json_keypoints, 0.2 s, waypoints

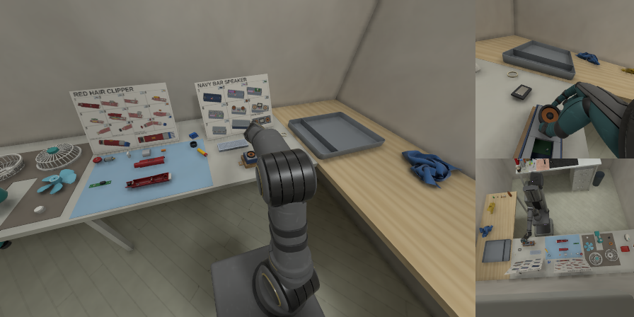R 522 -178 64, 47 -12 -87, -26 -97 0, 23, tips 13 15 104, 13 63 105, 5 37 53. Base. Head -16 44. Camera 19 136 549, 69 -20 -70, -27 -96 0
{"arm": {"points": [465.9, -163.2, 168.5, 528.0, -157.2, 63.8, 516.9, -198.6, 63.6], "thumb": [13.2, 14.6, 104.4], "index": [12.8, 62.9, 105.2], "middle": [5.2, 37.4, 53.2]}, "base": [0.0, 0.0, 0.000], "head": [-0.278, 0.769]}

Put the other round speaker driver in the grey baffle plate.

{"arm": {"points": [466.0, -163.2, 164.8, 526.0, -164.5, 60.0, 518.9, -191.3, 59.9], "thumb": [14.7, 32.4, 100.3], "index": [14.7, 46.2, 101.4], "middle": [5.2, 37.4, 53.1]}, "base": [0.0, -0.4, 0.000], "head": [-0.270, 0.768]}
